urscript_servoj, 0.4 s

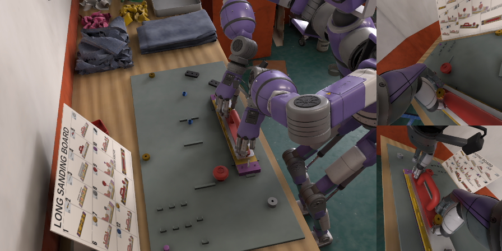R joints 140 40 -129 132 43 -42 75, 428 -51 69, 1 0 -100, 77 64 0, 33, tips 15 22 124, 24 71 126, 6 71 125, -10 40 66. L joints 125 31 -110 126 66 -106 152, 428 131 69, 0 0 -100, -56 -83 0, 33, tips 15 -23 124, 24 -71 125, 6 -71 125, -10 -40 65. Torso joints 392. Base. Camera 696 855 915, -9 -71 -70, -98 19 -7
servoj([2.4499, 0.7010, -2.2582, 2.3004, 0.7568, -0.7293, 1.3003]) # right
rq_move(166) # right
set_thumb([0.015, 0.022, 0.124]) # right
set_index([0.024, 0.071, 0.126]) # right
set_middle([0.006, 0.071, 0.125]) # right
set_ring([-0.010, 0.040, 0.066]) # right
servoj([2.1810, 0.5410, -1.9276, 2.2073, 1.1502, -1.8442, 2.6511]) # left
rq_move(168) # left
set_thumb([0.015, -0.023, 0.124]) # left
set_index([0.024, -0.071, 0.125]) # left
set_middle([0.006, -0.071, 0.125]) # left
set_ring([-0.010, -0.040, 0.065]) # left
set_torso([0.392])
set_base([0.000, 0.000, 0.0000])

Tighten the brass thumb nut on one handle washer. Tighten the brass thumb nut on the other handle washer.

servoj([2.4403, 0.7100, -2.2507, 2.3004, 0.7592, -0.7319, 1.2948]) # right
rq_move(192) # right
set_thumb([0.015, 0.027, 0.124]) # right
set_index([0.024, 0.065, 0.126]) # right
set_middle([0.006, 0.066, 0.125]) # right
servoj([2.1818, 0.5405, -1.9306, 2.2055, 1.1499, -1.8430, 2.6447]) # left
rq_move(189) # left
set_thumb([0.015, -0.027, 0.124]) # left
set_index([0.024, -0.066, 0.125]) # left
set_middle([0.006, -0.066, 0.125]) # left
set_ring([-0.010, -0.040, 0.066]) # left
set_base([0.000, 0.000, -0.0001])
